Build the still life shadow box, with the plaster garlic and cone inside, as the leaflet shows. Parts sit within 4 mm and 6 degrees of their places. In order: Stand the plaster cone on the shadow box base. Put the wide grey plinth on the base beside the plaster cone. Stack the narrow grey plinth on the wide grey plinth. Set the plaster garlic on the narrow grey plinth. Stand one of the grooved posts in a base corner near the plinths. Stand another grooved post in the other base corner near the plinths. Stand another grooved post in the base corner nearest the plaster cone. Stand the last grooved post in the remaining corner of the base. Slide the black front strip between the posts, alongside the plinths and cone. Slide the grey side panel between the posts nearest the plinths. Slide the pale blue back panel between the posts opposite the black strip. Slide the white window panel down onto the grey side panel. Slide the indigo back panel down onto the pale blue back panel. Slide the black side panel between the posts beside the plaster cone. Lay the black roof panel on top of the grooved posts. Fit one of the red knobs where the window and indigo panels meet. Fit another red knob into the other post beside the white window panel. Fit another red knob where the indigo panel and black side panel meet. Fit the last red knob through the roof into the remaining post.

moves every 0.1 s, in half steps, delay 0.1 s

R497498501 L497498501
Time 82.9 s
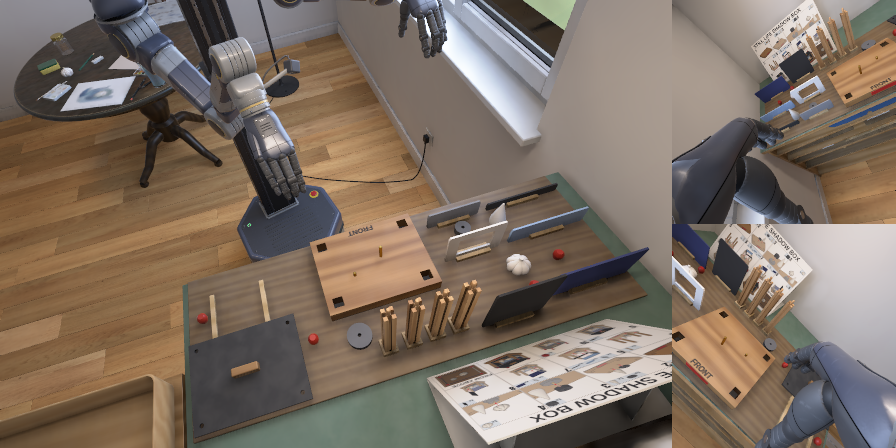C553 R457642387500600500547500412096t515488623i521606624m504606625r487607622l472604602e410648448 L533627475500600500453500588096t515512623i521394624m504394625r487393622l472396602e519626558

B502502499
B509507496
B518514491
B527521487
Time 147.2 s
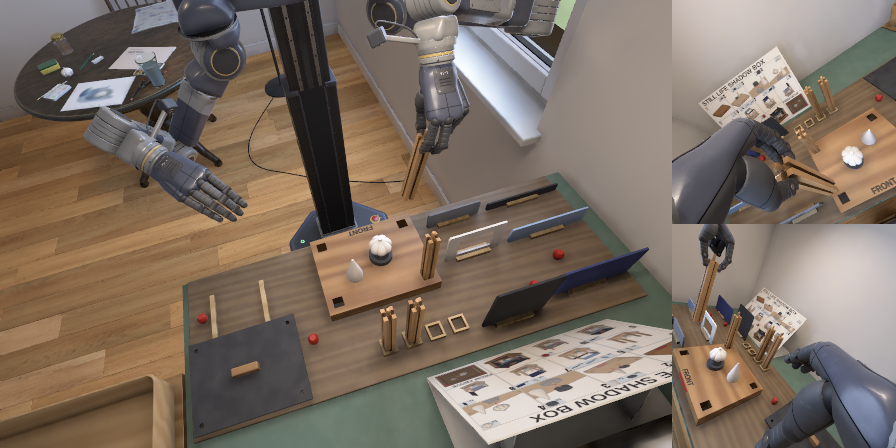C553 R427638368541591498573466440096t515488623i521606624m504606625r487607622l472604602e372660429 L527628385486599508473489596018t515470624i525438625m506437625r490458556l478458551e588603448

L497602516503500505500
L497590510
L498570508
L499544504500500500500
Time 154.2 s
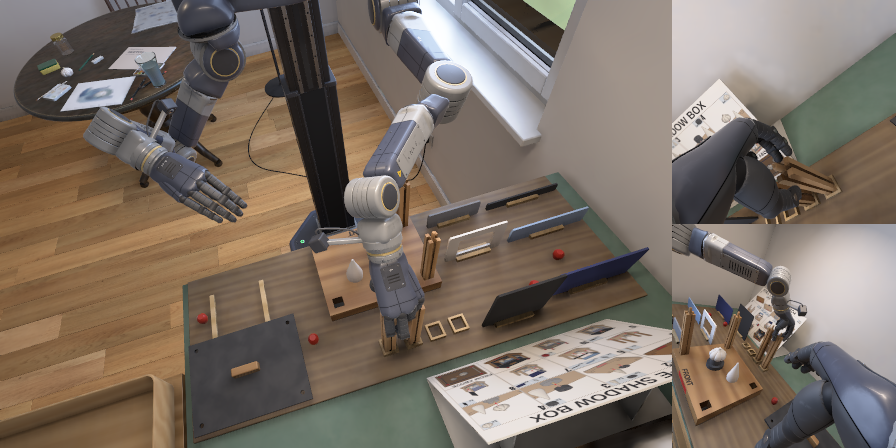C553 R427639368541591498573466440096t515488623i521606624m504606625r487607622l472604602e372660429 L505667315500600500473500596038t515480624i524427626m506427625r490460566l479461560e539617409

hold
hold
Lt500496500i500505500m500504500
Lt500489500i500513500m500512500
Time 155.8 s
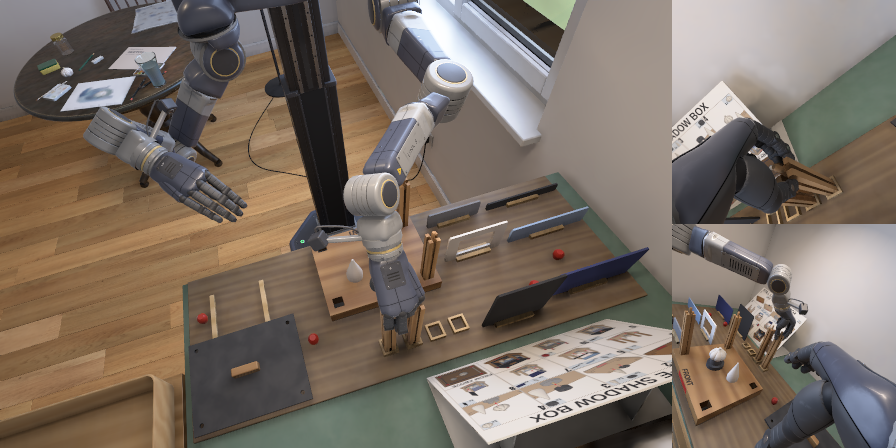C553 R427639368541591498573466440096t515488623i521606624m504606625r487607622l472604602e372660429 L505664315500600500473500596018t515471624i524439626m506438625r490460561l479460554e539616409

L467448550492500504500
L455464568490500505500t504471489r500499498l500499498
L448478578489500507500
L443488581489500507500e524506510
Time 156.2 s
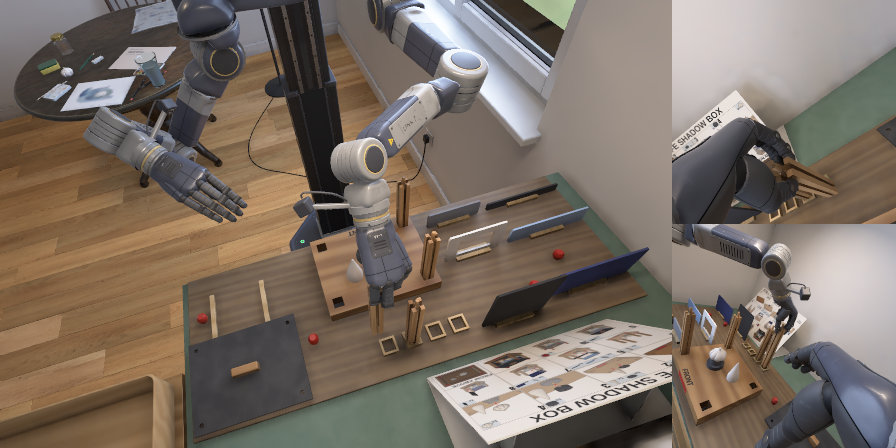C553 R427639368541591498573466440096t515488623i521606624m504606625r487607622l472604602e372660430 L498654324497600494473505596018t514471624i525439625m507438625r490459558l479460552e546612411

L444492579489500507500r499499499l500499499e517504507
L446496577492500506500e507510504
L453504569492500504500e501514503
L468518547495502503500e497516501
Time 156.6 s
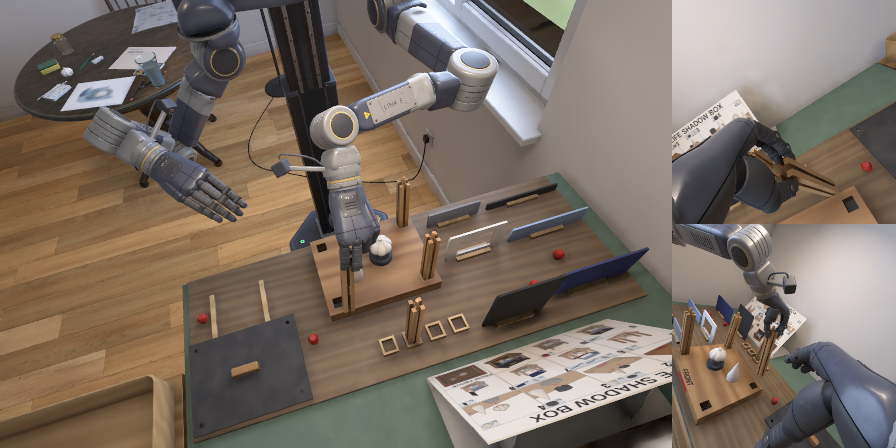C553 R427638368541591498573466440096t515488623i521606624m504606625r487607622l472604602e372660429 L485652340492599485472512595018t514471624i525439625m507438625r490458556l478459551e551614412

L486528523e499516502
L498520508499500502500
hold
L501498503
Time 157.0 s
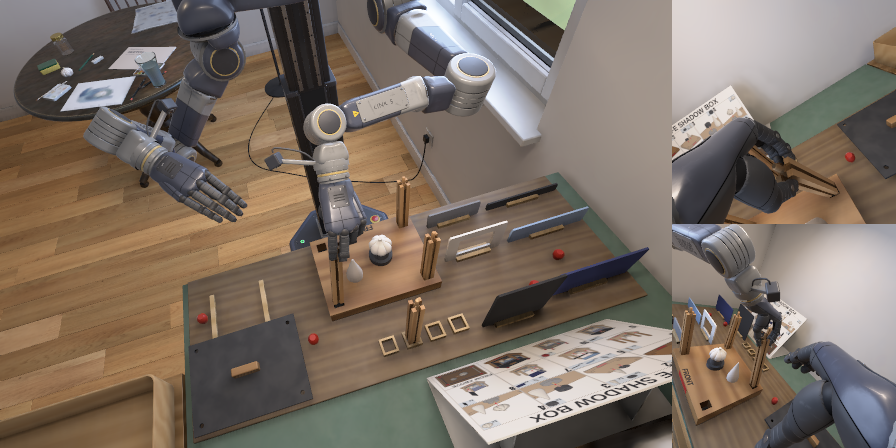C553 R427639368541591498573466440096t515488623i521606624m504606625r487607622l472604602e372660429 L481656346491598483472514595018t514471624i525439625m507438625r490458556l478458551e551617413

hold
hold
L501502503499494502500
L502506501499490504500
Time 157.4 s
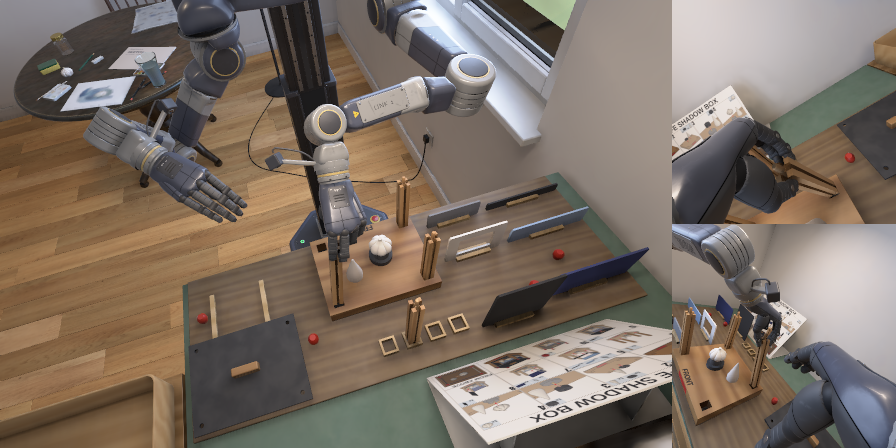C553 R427638368541591498573466440096t515488623i521606624m504606625r487607622l472604602e372660429 L481656346491598483472514595018t514471624i525439625m507438625r490458556l478458551e551617413

L502508501
L503508503
L504504508
L505500510t505471489r500499499
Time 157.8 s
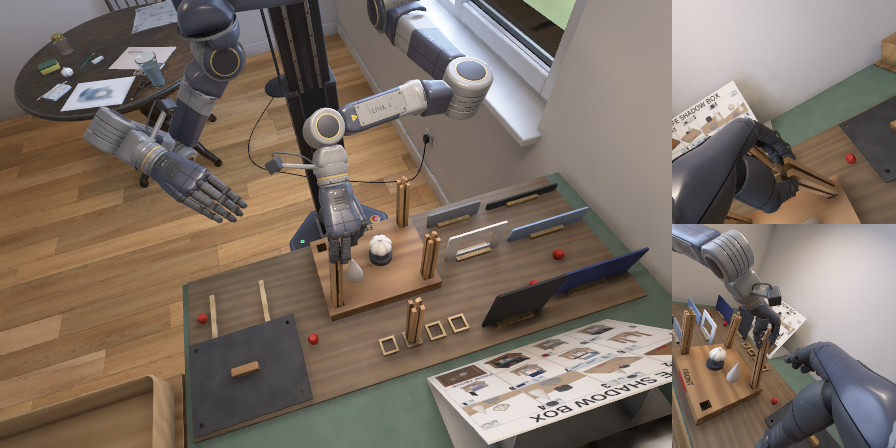C553 R427639368541591498573466440096t515488623i521606624m504606625r487607622l472604602e372660429 L481658346490598482468514594018t514471624i525439625m507438625r490458556l478458551e550619413

L507498511
L507498511
L505500510
hold
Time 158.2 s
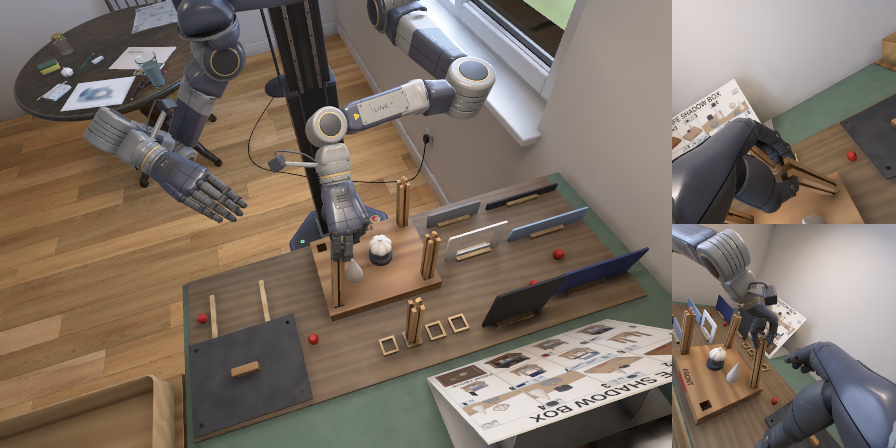C553 R427639368541591498573466440096t515488623i521606624m504606625r487607622l472604602e372660429 L482658347490598482468514594018t515471624i525439625m507438625r490457556l478458551e551619413

L499500497505498497500
L492502487510498495500
L483502474516500490500
L481500467518500489500
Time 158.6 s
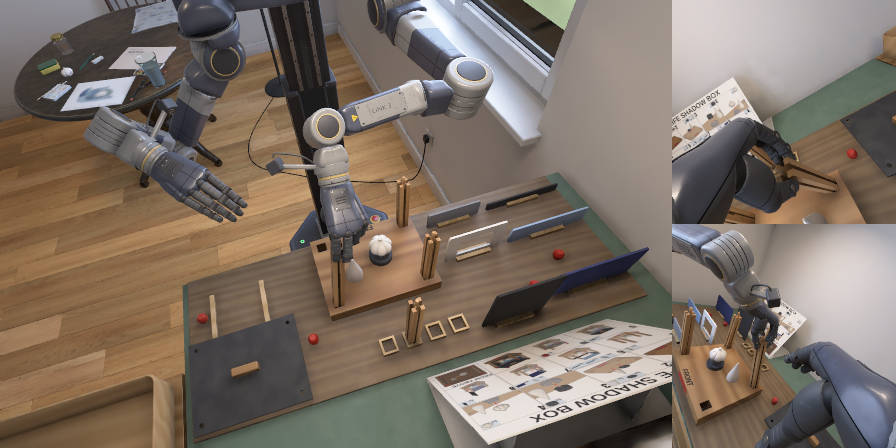C553 R427638368541591498573466440096t515488623i521606624m504606625r487607622l472604602e372660429 L481659346492599485467511594018t515471624i525439625m507438625r490457556l478458551e549619412

L481500469518500491500
L484500476514500494500
L493500489508500496500
hold
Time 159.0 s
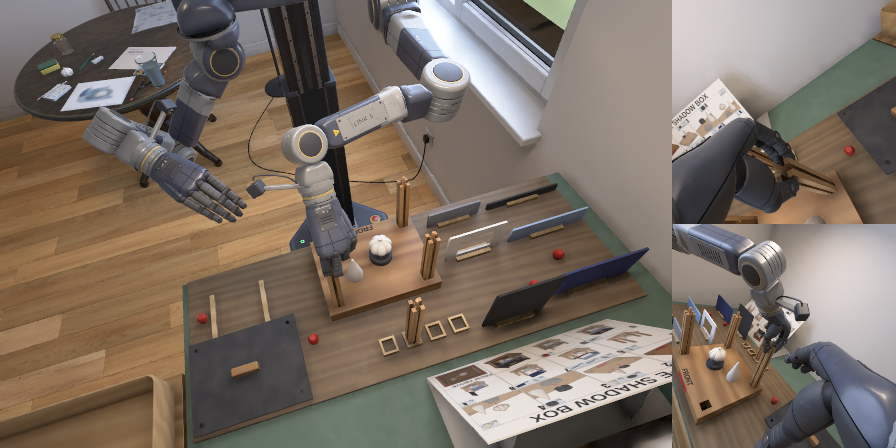C553 R427639368541591498573466440096t515488623i521606624m504606625r487607622l472604602e372660429 L477660340499600499468501595018t515471624i525439625m507438625r490457556l478458551e537615408

hold
hold
L501512503e500500500
L500524500
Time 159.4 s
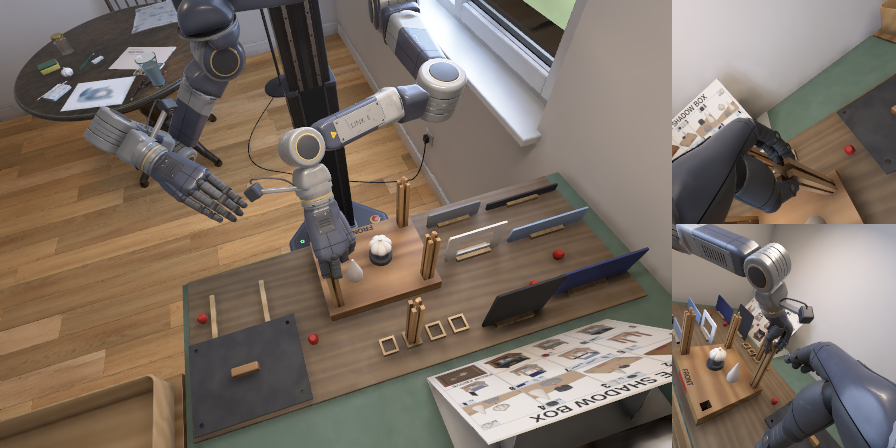C553 R427638368541591498573466440096t515488623i521606624m504606625r487607622l472604602e372660429 L477660339500600499468501595018t515471624i525439625m507438625r490457556l478458551e536615408

L502526501
L501524503
L501514503
hold
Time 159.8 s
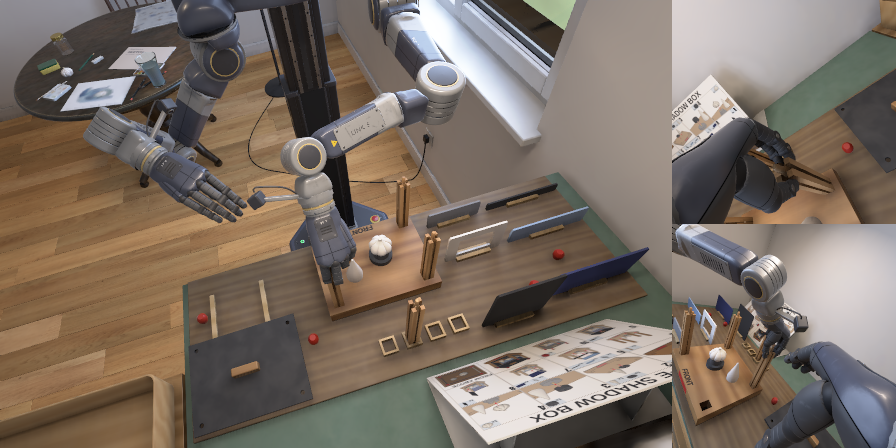C553 R427639368541591498573466440096t515488623i521606624m504606625r487607622l472604602e372660429 L477665339500600499468501595018t515471624i525439625m507438625r490457556l478458551e536617408

L501500504
hold
Lt504477492i498511496m499510496
Lt501492498i499504499m499504499
L501498503t500501500i500499500m500499500
Lt500502500i500498500m500498500
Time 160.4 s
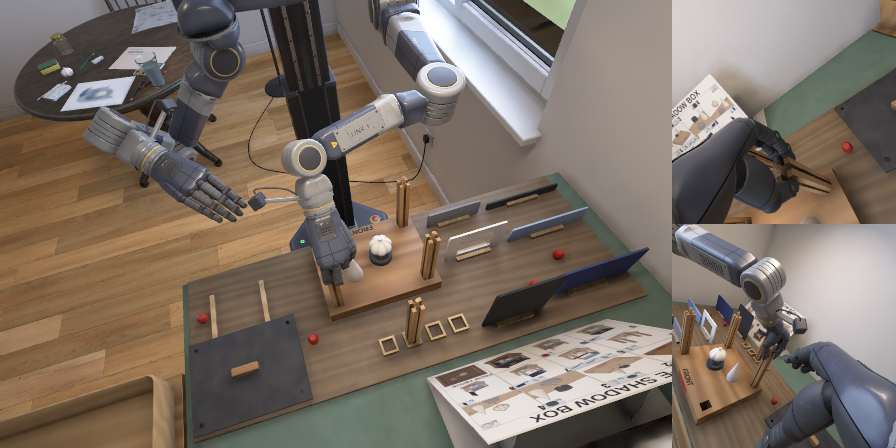C553 R427639368541591498573466440096t515488623i521606624m504606625r487607622l472604602e372660429 L477666339500600499468501595019t515472624i525439626m507438625r490457556l478458551e536617408

L501494503t500503500i500497500m500497500
L501472503t500504500i500496500m500496500
L503444503t500508500i499490500m500491500r500501504l500501504
L506424502t500505500r500501503l500501503e499460496
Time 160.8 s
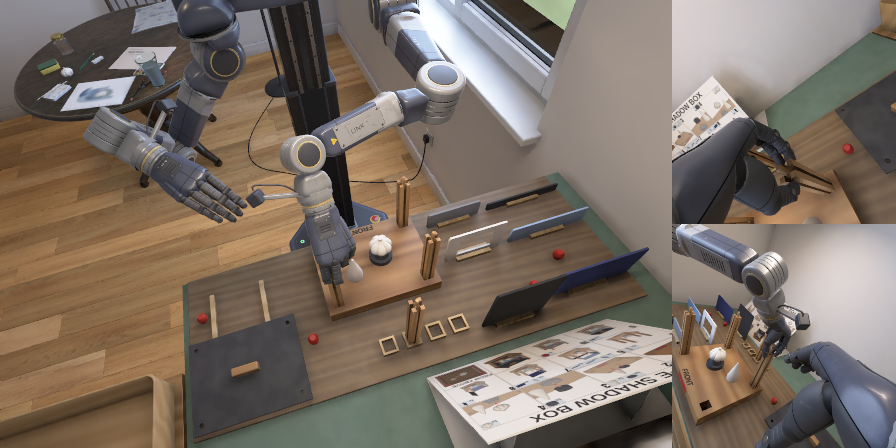C553 R427639368541591498573466440096t515488623i521606624m504606625r487607622l472604602e372660429 L477662339499600499468501595027t515476624i525435626m507434625r490457556l478458551e536616408

L513416498500502500500r500502507l501502506e503454497
L538426485500504500500m499498500r500501504l501501503e518460502
L564446470e533476508
L584476461500502500500r500500502l500500502
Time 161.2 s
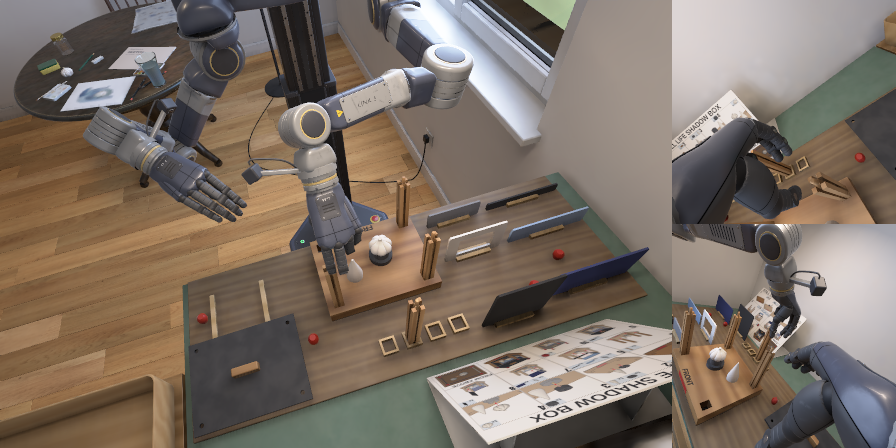C553 R427639368541591498573466440096t515488623i521606624m504606625r487607622l472604602e372660429 L483646336500600499470501595039t515480624i524427626m507427625r490459562l479460556e538608408

L590502459500504500500r500500502
L590518459500504500500r500500502
L588524461500504500500r500500502l500500502
L584526461
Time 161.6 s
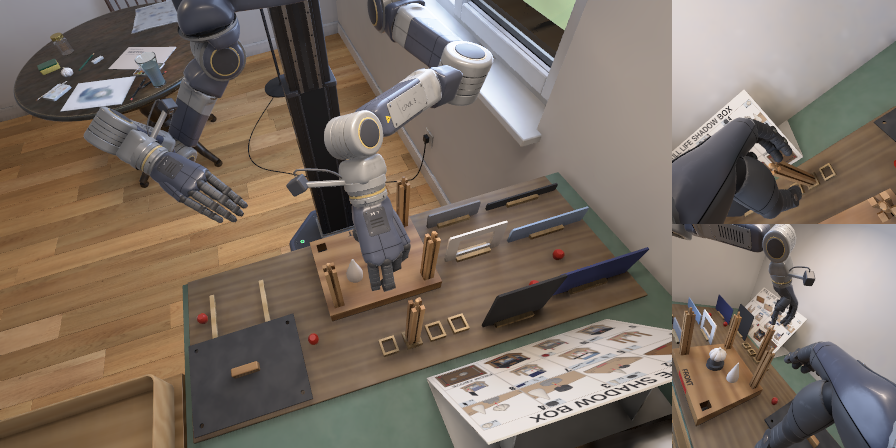C553 R427639368541591498573466440096t515488623i521606624m504606625r487607622l472604602e372660429 L502647326500600500472500596039t515480624i524427626m506427625r490459564l478461558e546608410

L579526464500502500500l501500501e517510507
L558526474e511506506
L538526485498502499500
L518516495
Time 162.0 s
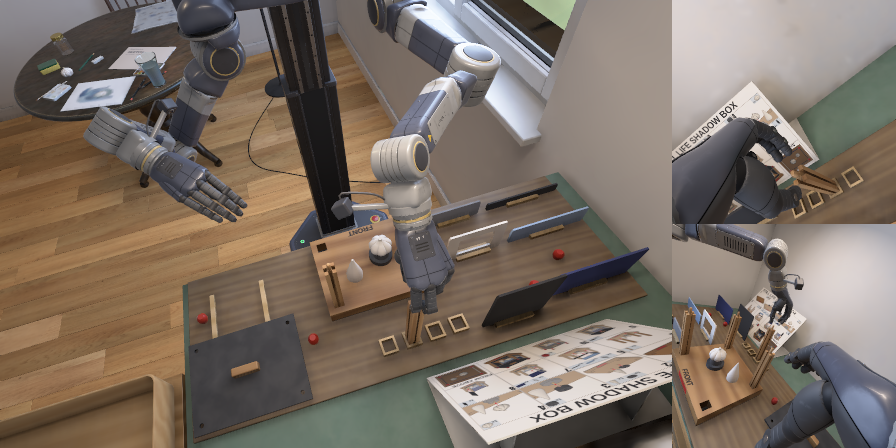C553 R427639368541591498573466440096t515488623i521606624m504606625r487607622l472604602e373660430 L516653319500600500474500597039t515480624i524427626m506427625r490459565l479461559e551611412

L506504502
hold
hold
L501526503500498500500
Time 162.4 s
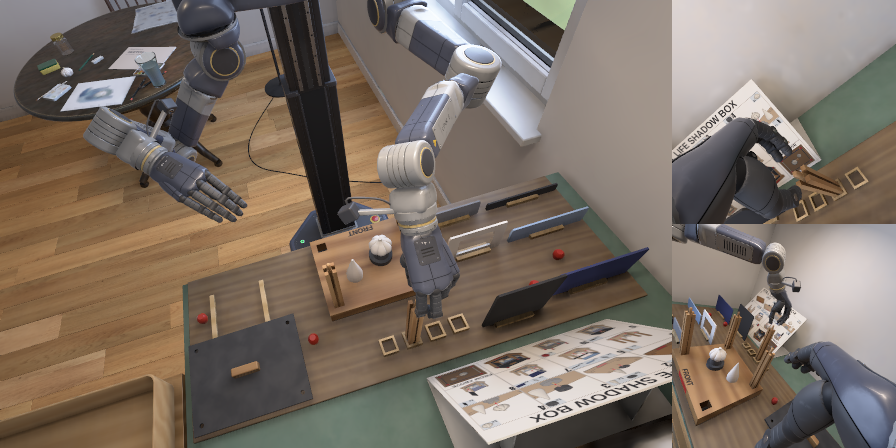C553 R427638368541591498573466440096t515488623i521606624m504606625r487607622l472604602e372660430 L518654319500600500474500597039t515480624i524427626m506427625r490459565l479461559e551612413

L501554503
L501558503502498501500
L501548503
L501528504
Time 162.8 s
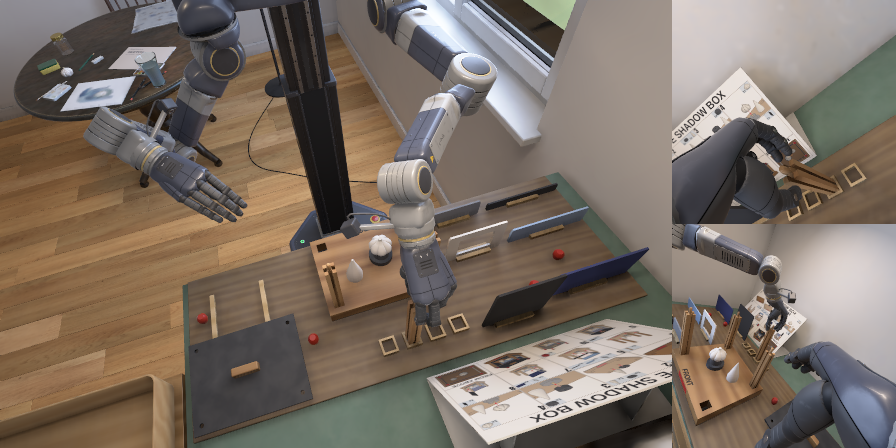C553 R427639368541591498573466440096t515488623i521606624m504606625r487607622l472604602e372660430 L518664318500600501473499596039t515480624i524427626m506427625r490459565l479461559e551617413

hold
hold
hold
Lt500496500i500505500m500504500
Lt500489500i500513500m500512500
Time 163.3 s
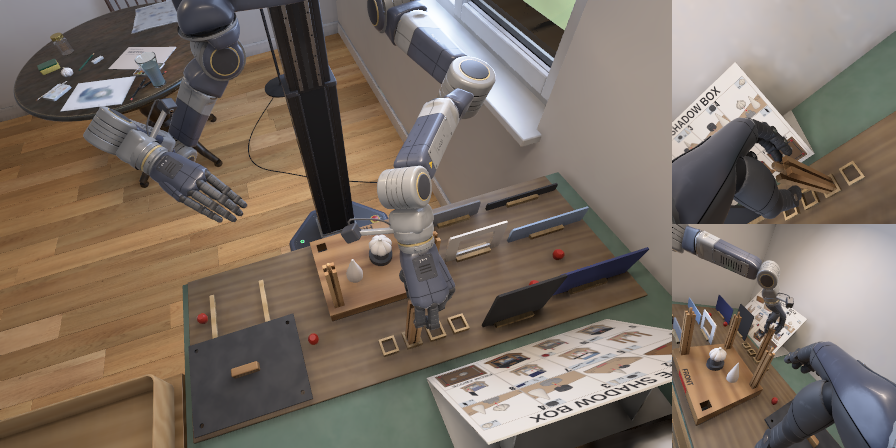C553 R427638368541591498573466440096t515488623i521606624m504606625r487607622l472604602e372660430 L518667319500600501473499596039t515480624i524427626m506427625r490459565l479461559e550619413

Lt500489500i500513500
Lt500490500m500511500
Lt500501500i500502499m500501500
Lt501489497i499506498m500504498r500500499l500500499
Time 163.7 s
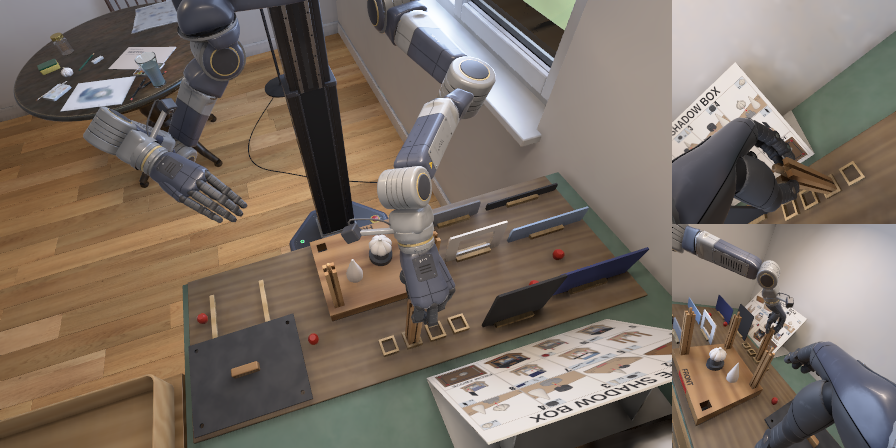C553 R427639368541591498573466440096t515488623i521606624m504606625r487607622l472604602e372660430 L518667318500600501473499596021t514473625i524437626m506437626r490459565l479461559e550619413

Lt503477492i498512496m500509495r500500497l500500497
Lt504468487i497515494m499514493
Lt504470488i497515494r500500497
L501494503t504470488i497517494m499515493r500500497l501499498
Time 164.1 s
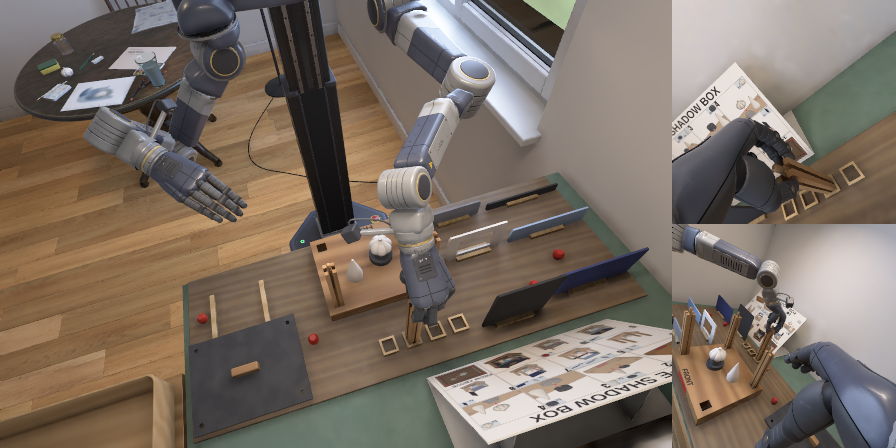C553 R427639368541591498573466440096t515488623i521606624m504606625r487607622l472604602e372660430 L518667318500600501473499596018t515471624i524438626m506438625r490459563l479461557e550619413

L501486504l501499498
L501464504r500500497l501499498
L500442506l500500498e501470496
L493420515501500503500r500499497l500500498e505456497
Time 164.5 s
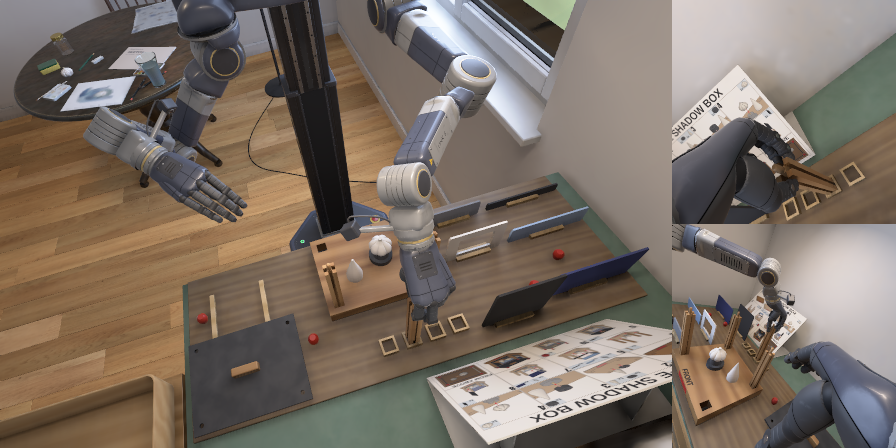C553 R427639368541591498573466440096t515488623i521606624m504606625r487607622l472604602e372660430 L518664319500600501473499596018t515471624i524439626m506438625r490459560l479460555e551617413

L483410526503500505500
L470412541505500506500r500499498l500499498
L459424556505500506500
L449440568503500505500
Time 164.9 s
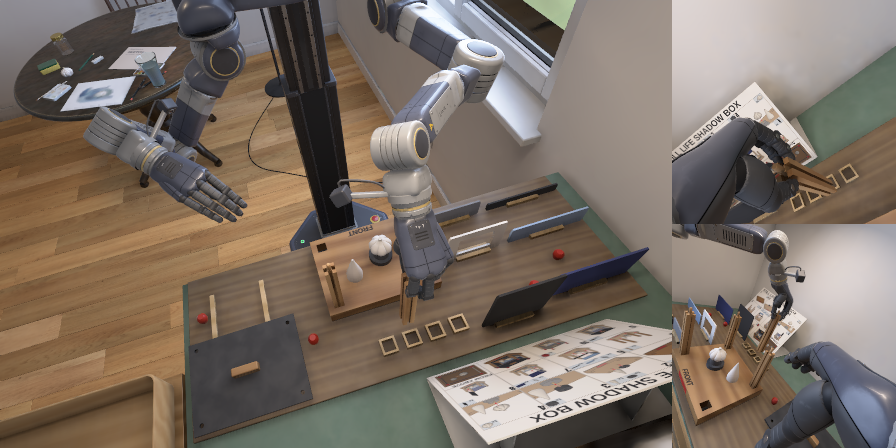C553 R427639368541591498573466440096t515488623i521606624m504606625r487607622l472604602e372660430 L513646324497600502473497596018t515471624i524439626m506438625r490459557l479459552e552608413

L442454576503500505500m499514494r500499499e509478505
L439466581505500506500e507480504
L438474583505500506500
L435484584504500508500
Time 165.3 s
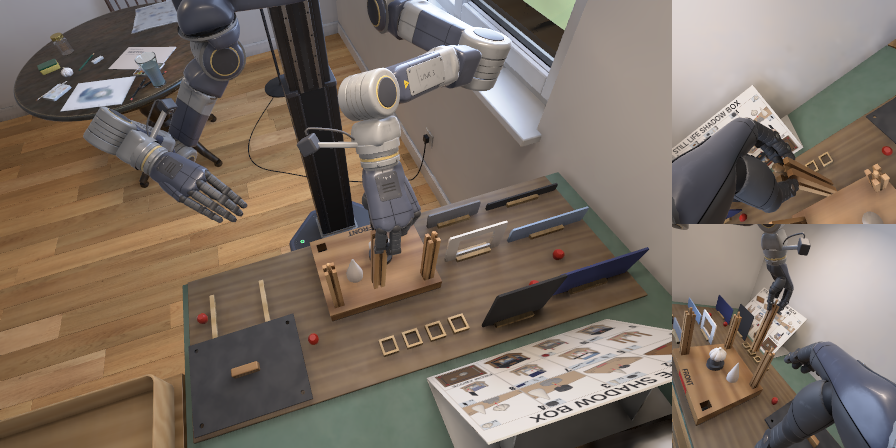C553 R427638368541591498573466440096t515488623i521606624m504606625r487607622l472604602e372660430 L501635339493600504473495596018t515471624i524438626m506438625r490458556l478459551e555604414

L434492584504500508500
L435502584505500506500e487500494
L435512584505500506500
L439532579505500506500
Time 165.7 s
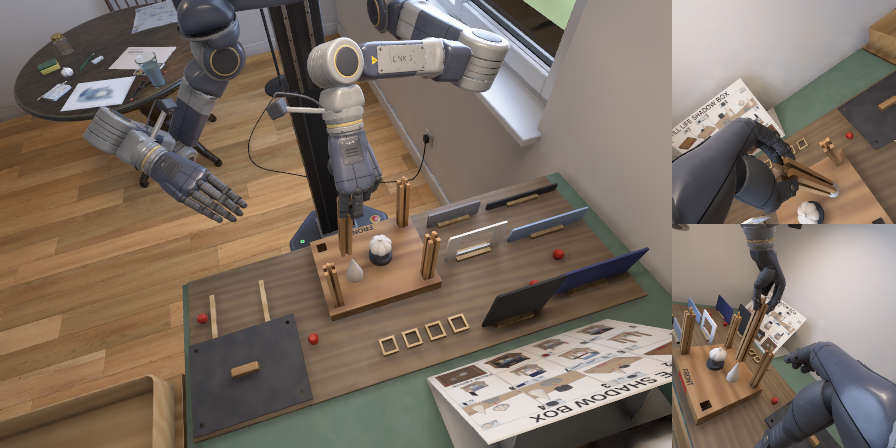C553 R427639368541591498573466440096t515488623i521606624m504606625r487607622l472604602e372660430 L486633357489599506473491596018t515471624i524438626m506438625r490458556l478459551e553604413

L446550571505500506500
L462570553505502506500
L477582533505502506500e497548503
L490574518e506536506
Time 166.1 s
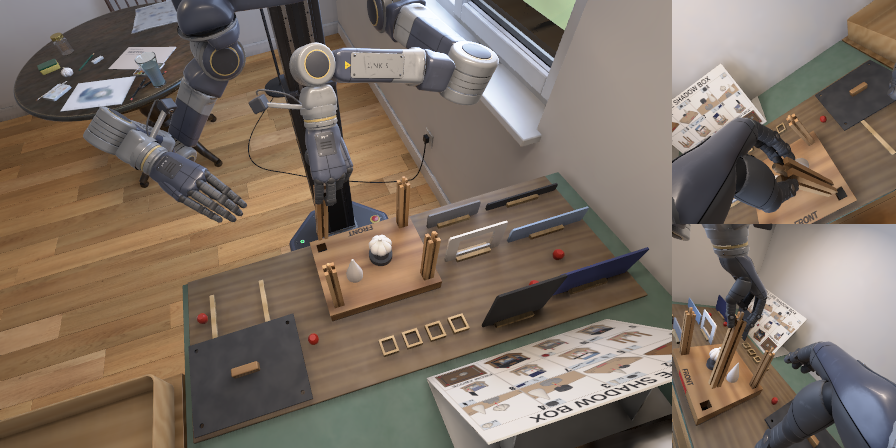C553 R427638368541591498573466440096t515488623i521606624m504606625r487607622l472604602e372660429 L475644372485598508474488596018t515471624i524438626m506438625r490458556l478459551e549611412

L499554508
L501528503
hold
hold
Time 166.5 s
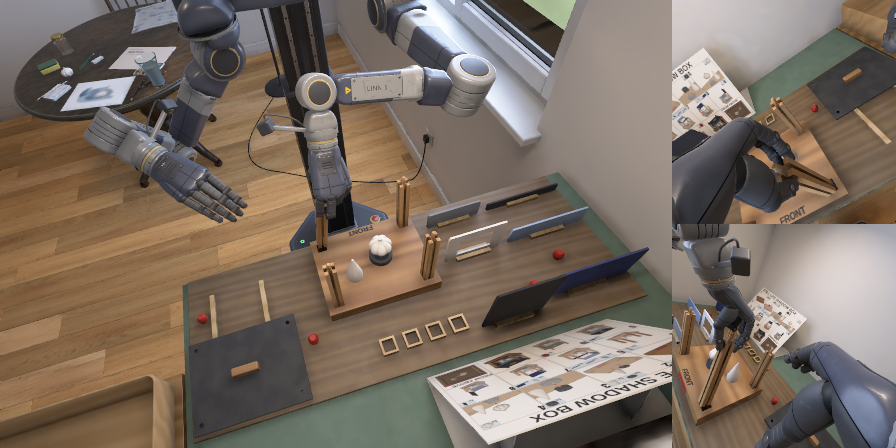C553 R427639368541591498573466440096t515488623i521606624m504606625r487607622l472604602e372660429 L473656374483598510474486596018t515471624i524438626m506438625r490458556l478459551e550617413

hold
L504502501499496504500
L504506501500494506500
L504508501
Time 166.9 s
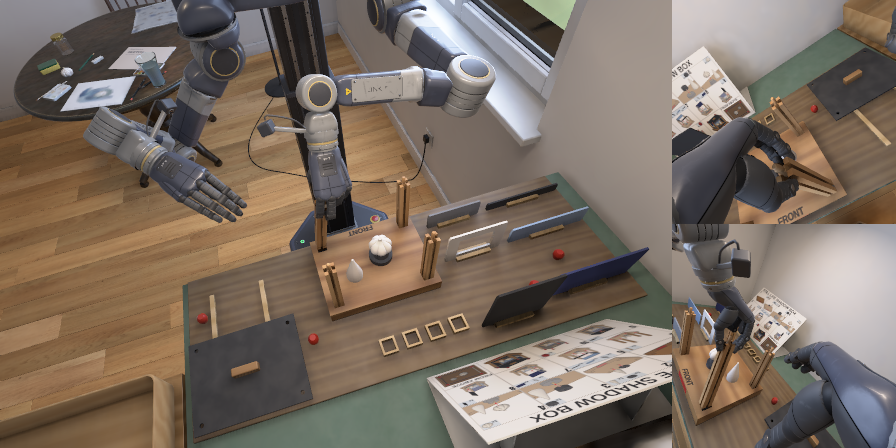C553 R427639368541591498573466440096t515488623i521606624m504606625r487607622l472604602e372660429 L473657373482598509473486595018t515471624i524438626m506438625r490458556l478459551e550618413

L504508501
L504504501
L506500500
L509498499
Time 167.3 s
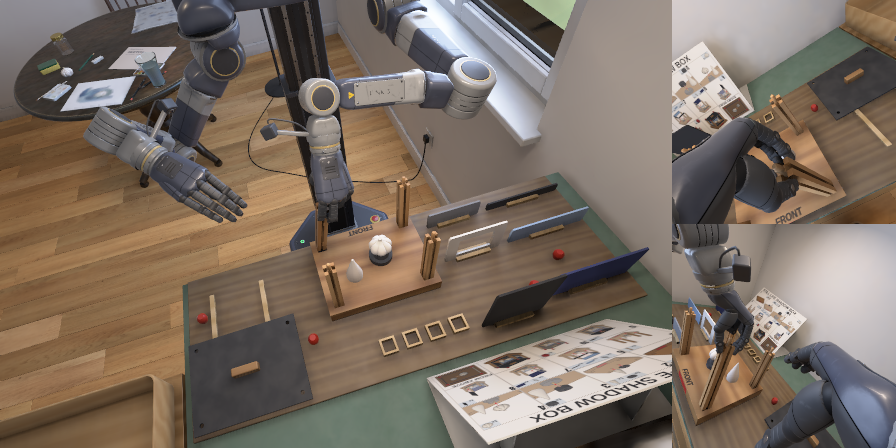C553 R427639368541591498573466440096t515488623i521606624m504606625r487607622l472604602e372660429 L474658373481598509472485595018t515471624i524438626m506438625r490458556l478459551e551619414

L511500499
L509500499
L506500500498500499500
L496500505495500494500
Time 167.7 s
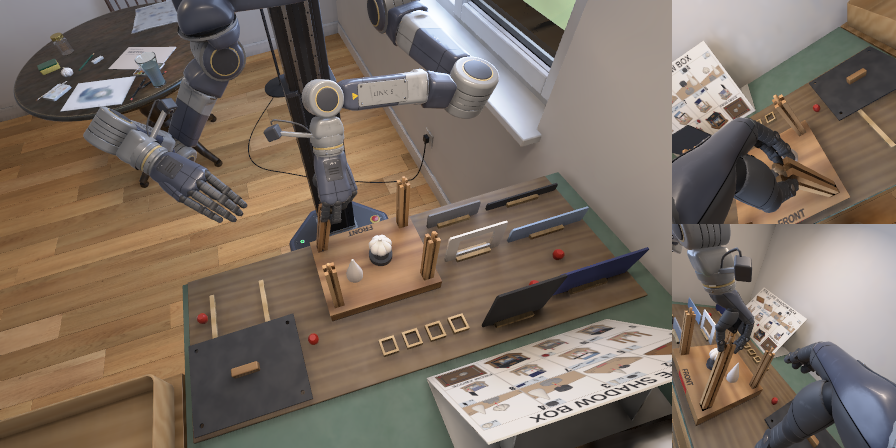C553 R427639368541591498573466440096t515488623i521606624m504606625r487607622l472604602e372660429 L475658372480598509472485595018t515470624i524438626m506438625r490458556l478459551e552620414

L483502514495500490500
L471500518490500486500
L466500523489500482500t503471488r499499499
L466500523491500482500
